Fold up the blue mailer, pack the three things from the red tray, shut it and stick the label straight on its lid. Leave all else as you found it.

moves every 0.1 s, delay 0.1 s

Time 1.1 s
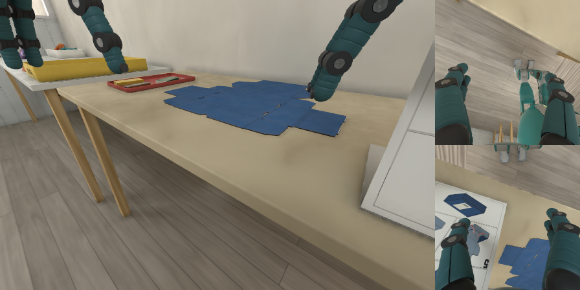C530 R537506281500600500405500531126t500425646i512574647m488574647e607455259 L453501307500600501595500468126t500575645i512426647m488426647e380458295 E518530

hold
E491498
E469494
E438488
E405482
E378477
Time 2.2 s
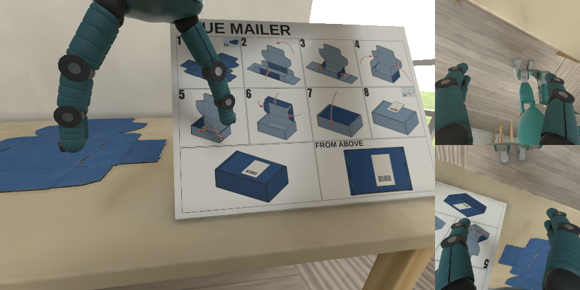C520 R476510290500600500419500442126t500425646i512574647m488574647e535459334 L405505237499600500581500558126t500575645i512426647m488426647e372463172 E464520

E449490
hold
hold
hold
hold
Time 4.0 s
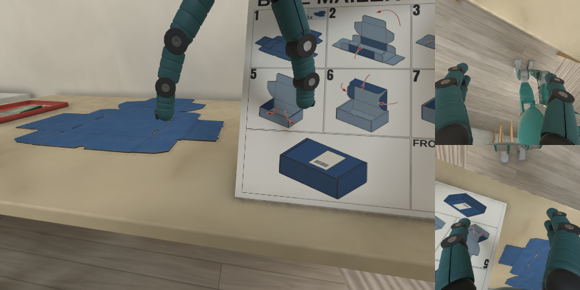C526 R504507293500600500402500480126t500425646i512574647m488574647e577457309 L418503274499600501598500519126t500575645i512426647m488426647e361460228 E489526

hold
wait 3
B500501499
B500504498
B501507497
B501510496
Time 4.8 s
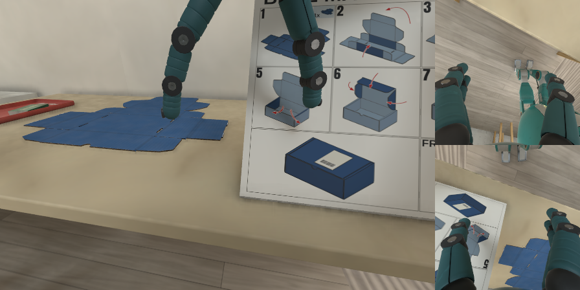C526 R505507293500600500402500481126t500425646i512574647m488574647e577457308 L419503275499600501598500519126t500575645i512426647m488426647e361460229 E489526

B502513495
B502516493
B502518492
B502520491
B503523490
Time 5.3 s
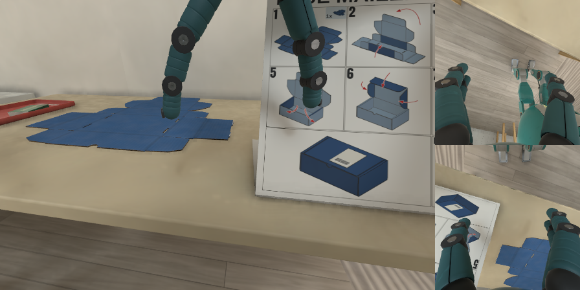C526 R505507293500600500402500481126t500425646i512574647m488574647e577457308 L419503275499600501598500519126t500575645i512426647m488426647e361460229 E489526

B503525489
B503527488
B503529487
B504532486
B504534486
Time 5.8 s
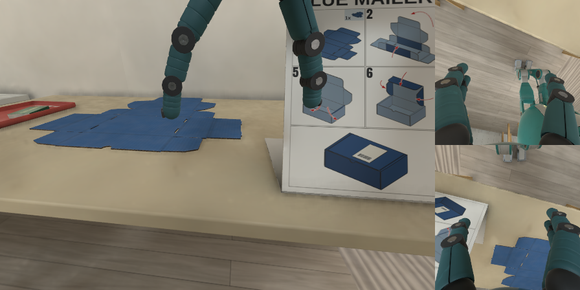C526 R505507293500600500402500481126t500425646i512574647m488574647e577457309 L419503275499600501598501519126t500575645i512426647m488426647e361460229 E489526

B504534485
B505535484
B505537483
B505538483
B505539483
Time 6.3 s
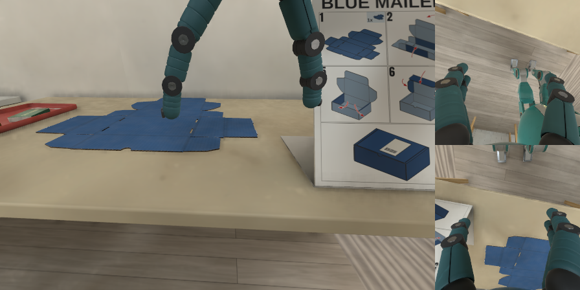C526 R505507293500600500402500481126t500425646i512574647m488574647e577457308 L419503275499600501598500519126t500575645i512426647m488426647e361460229 E489526

B505539483
B504539483
B505540483
B505540483
B505540483
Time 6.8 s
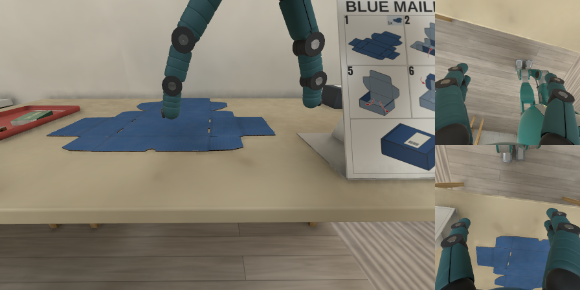C526 R505507293500600500402500481126t500425646i512574647m488574647e577457309 L419503275499600501598500519126t500575645i512426647m488426647e361460229 E489526

B505539483
B505538483
B505538483
B504536484
B504535484
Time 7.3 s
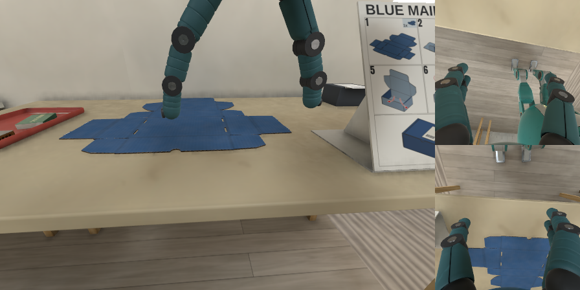C526 R505507293500600500402500481126t500425646i512574647m488574647e577457308 L419503275500600501598500519126t500575645i512426647m488426647e362460229 E489526

B504534485
B504533486
B504530487
B503528487
B503526488
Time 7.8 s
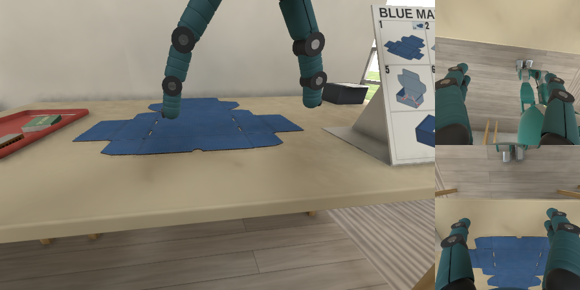C526 R505507293500600500402500481126t500425646i512574647m488574647e577457308 L419503275500600501598500519126t500575645i512426647m488426647e362460229 E489526

B503524490
B503522491
B502519492
B502516492
B502514494
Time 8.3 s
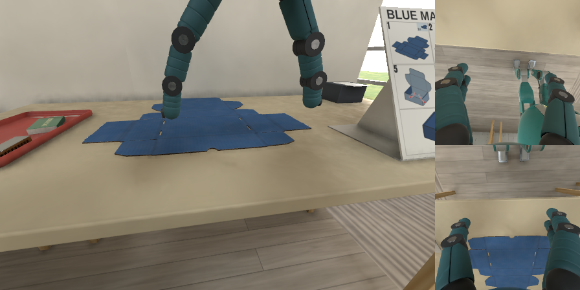C526 R505507293500600500402500481126t500425646i512574647m488574647e577457308 L419503275500600501598500519126t500575645i512426647m488426647e362460229 E489526

B501512495
B501509496
B500505497
hold
hold
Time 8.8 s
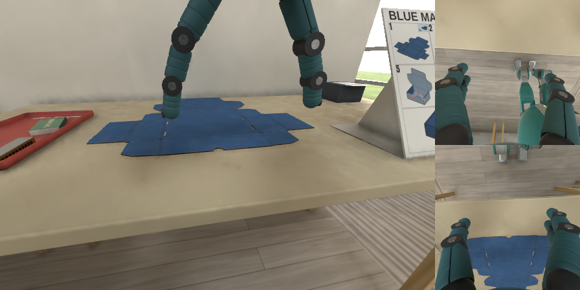C526 R505507293500600500402500481126t500425646i512574647m488574647e577457308 L419503275500600501598500519126t500575645i512426647m488426647e362460229 E489526

hold
hold
R503503518498514502500 L504504516503505498500
R506506537497528505500 L509508533505511496500
R508508545496534507500 L512510541506513496500
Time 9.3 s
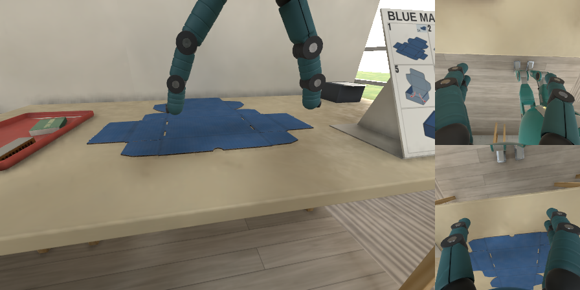C526 R506509301497600498400497501126t500425646i512574647m488574647e582458307 L421504281503600504599497511126t500575645i512426647m488426647e363464234 E489526

R508508545496534507500 L511509541507513496500
R508508544496534506500 L511509539507513496500
R507508543496534506500 L511509538507513496500
R507508543496534506500 L511510539508513496500
R508507543496534506500 L511510540508513495500
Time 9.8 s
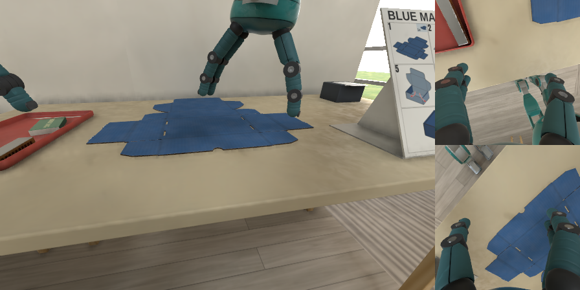C526 R510513324483598496422489561126t500425646i512574647m488574647e590462304 L427509303512598514598490486126t500575645i512426647m488426647e368474245 E489526

R508507543497534506500e506503497 L510509540507513495500
R507508542497533506500e504503498 L510508539507512496500
R507508542496534506500e500505500 L511509539507512496500
R507508542496534506500e498506501 L511510539507513496500
R507507542497533506500 L510509540508512496500
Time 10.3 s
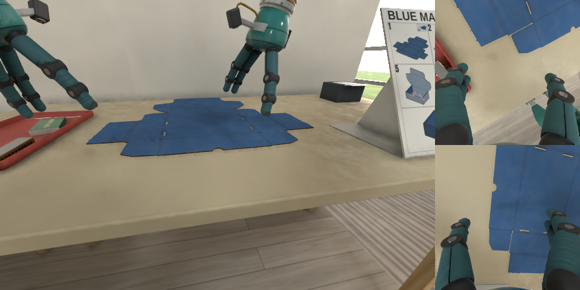C526 R514517348472596503475490596126t500425646i512574647m488574647e591465303 L433514325525595521591485461126t500575645i512426647m488426647e376481255 E489526

R507508543497534506500 L510509540508512495500
R506508542497534506500 L510509539507512495500
R506508542496533506500 L510509539507513496500
R507507542496534506500 L511510540507513496500
R506507542497534506500 L511510540507512496500
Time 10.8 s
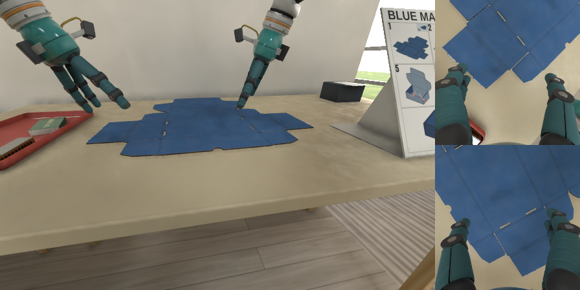C526 R517522371468593515539498592126t500425646i512574647m488574647e585469306 L439520346538589524577484439126t500575645i512426647m488426647e387485266 E489526

R506507542497534506500 L510509540507512496500
R506508542497534506500e474501509 L510508540508512496500
R506507540497532505500e471499508 L509508538507512496500
R505506537497529505500e466499507 L509508536507511496500
R503505525498520503500 L507505524505507498500
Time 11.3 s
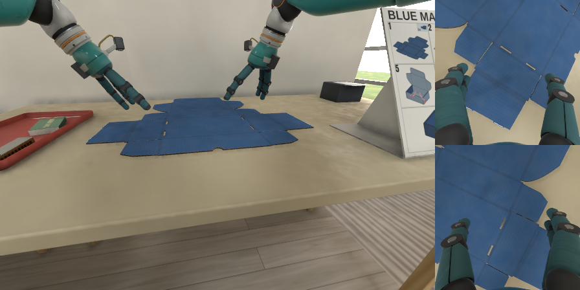C526 R521526393472592528584510553126t500425646i512574647m488574647e570470310 L444525367551583524560487421126t500575645i512426647m488426647e406483279 E489526

R501501511500509501500 L503501510
L499500502501500500500
hold
L500500500
hold
R500507499 L499507500
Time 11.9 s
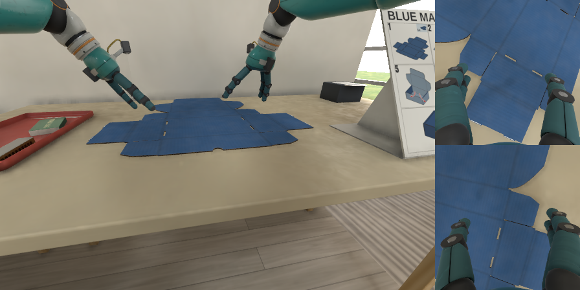C526 R521526396473592530588511546126t500425646i512574647m488574647e567470310 L445525370552582525558488419126t500575645i512426647m488426647e409482281 E489526

R501516498 L498516500
R502522498 L498522500500501500500
R502523499 L498521500
R501516499 L498515500
R500507499 L499507500
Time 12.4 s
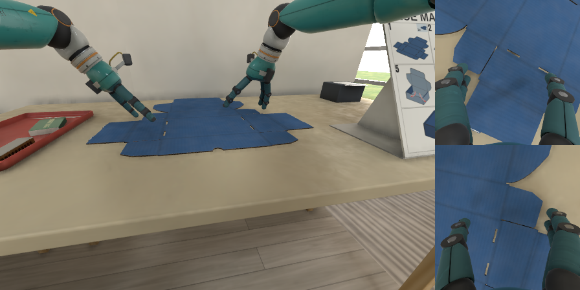C526 R522536395473592530588511546126t500425646i512574647m488574647e567475310 L444534370552582525557488419126t500575645i512426647m488426646e410485280 E489526

hold
hold
L499503500499500500500
hold
R500501501
R500503501 L500503499
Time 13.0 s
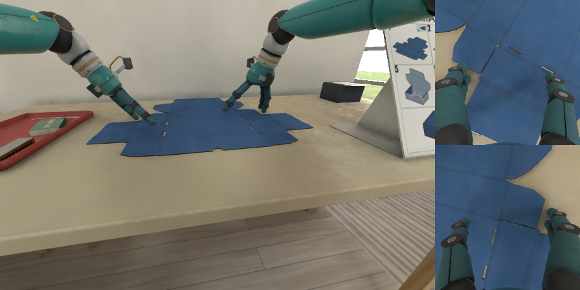C526 R522536395473592530588511546126t500425646i512574647m488574647e567475310 L444534370551582526557490419126t500575645i512426647m488427647e410486281 E489526

R500504501
R500504500
hold
hold
hold
B494500500
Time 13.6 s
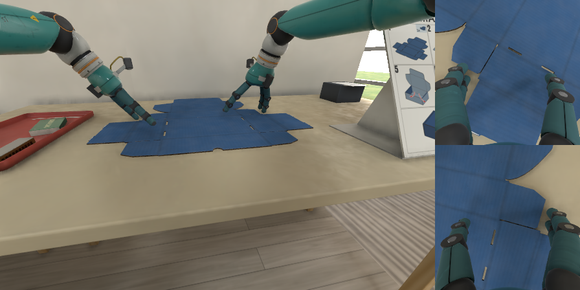C526 R522537395474592530588510546126t500425646i512574647m488575646e567475310 L444534370551582526557490419126t500575645i512426647m488426646e410486281 E489526

Rm500499501 B482499500
Rm500498501 B467499500
Lm500505502 B454499500
Rm500494502 Lm500507503 B445499500
Rm500493503 Lm500509504 B444499500
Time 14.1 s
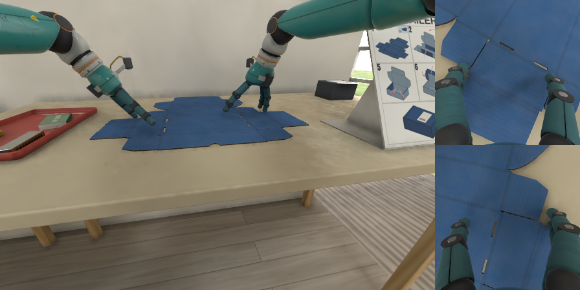C526 R522537395474592530588509547126t500425646i512574647m488578645e567475306 L444535370551582525557490418126t500575645i512426647m488421644e411486277 E489526

Lm500509504 B447499500
Rm500494502 B455499499
Lm500508503 B468499499
B484500500
hold
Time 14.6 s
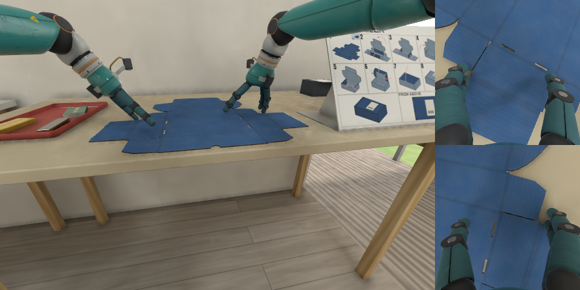C526 R522536395473591531588510547126t500425646i512574647m488572647e567476310 L444534370551582525557489419126t500575645i512426647m488427647e410486281 E489526

Rm500498501
Rm500498501 Lm500502501
hold
Lm500498499
Rm500498501 Lm500498499
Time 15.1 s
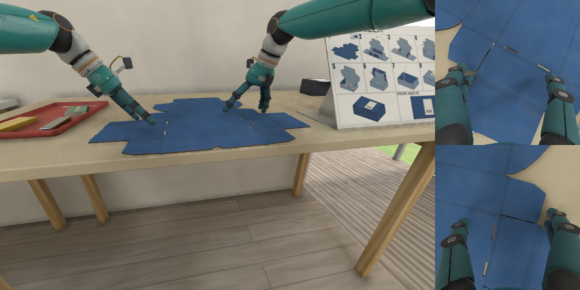C526 R522537395474592530588510546126t500425646i512574647m488573647e567475310 L444534370551582526557490419126t500575646i512426647m488430648e410486281 E489526

Lm500497499
Rm500498501 Lm500496499
Lm500496498
R500501501500500500500 L500501501500500500500m500495498
R499501492m500499501 L498501491m500495498
R497501476m500499500 L497501476499500499500
R497501464499500502500m500499500 L495501464m500499500
R496502461 L494501460
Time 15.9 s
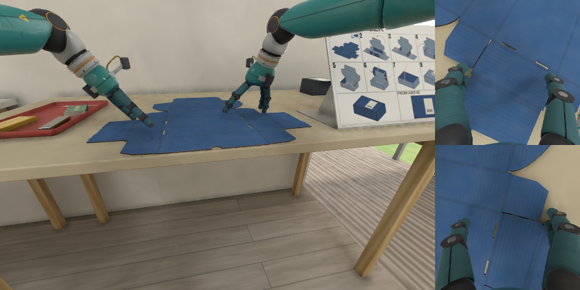C526 R521536388474592531588509547126t500425646i512574647m488574647e578476307 L443534363551582526557490419126t500575646i512426647m488423645e399491273 E489526

R491502464 L490502463498500499500m500502501
R484503468 L484502468m500503501
R478503473 L478502473m500504501
R473502476e495499502 L473503476m500504502
R470502479m500495502e490499504 L471503480m500504502
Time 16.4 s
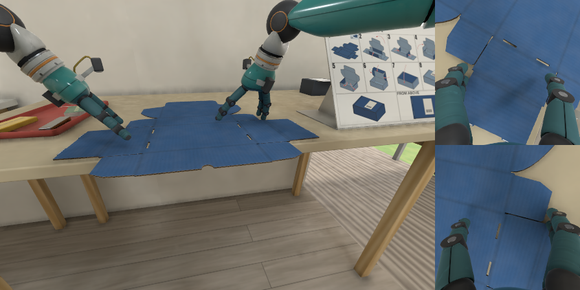C526 R513537371473591531588510547126t500425646i512574647m488577645e584476305 L435534346551582526558490419126t500575645i512426647m488424646e383494258 E489526

R469502481e488501504 L470503481
R472502481m500493503 L472503481m500504501
R475502480 L475503480m500504501
R483502481m500491504 L484503481
R493502482m500491504 L494503482
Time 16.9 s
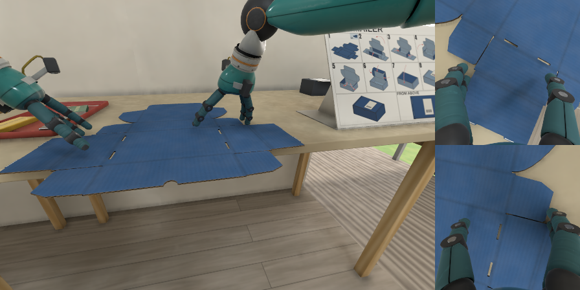C526 R499537361473591531588510547126t500425645i512574647m488577645e580476307 L421534335551582526557490419126t500575645i512426647m488426646e374493247 E489526

R500502487m500490504 L500503488
L501503495
Lm500505502
L500503500
Lm500506503
R499498500e500505498 L500498501499500499500
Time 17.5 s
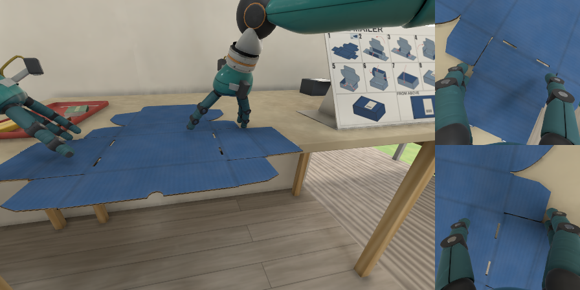C526 R499536357473591531588510547126t500425645i512574647m488574647e581476306 L421534331551582526557490419126t500575645i512426647m488424646e373493244 E489526

R499487501e498509493 L500488502m500507503e503488501
R499475502501500502500e495507488 L500475503501500499500e504475500
R500468502m500502499e492502484 L500467502m500499499e505467499
R501471500501500500500m500505498e488500483 L500471500m500496498e507468498
R501478500m500506498e486500482 L500478500e509471498
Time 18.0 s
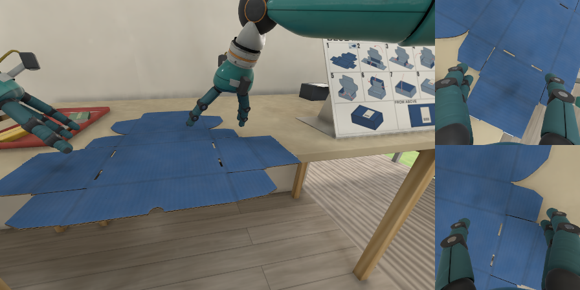C526 R499534356472591532588511547126t500425646i512574647m488569649e578488299 L421532330551581527557491419126t500575645i512426647m488429648e375490242 E489526

R500488499499500500500e483501480 L500487499e511475498
R500501498497500500500m500502499e481505479 L500500498498500500500e513483498
R500510497e485511485 L500508498498500500500e509494500
R500511498499500499500 L501509499
hold
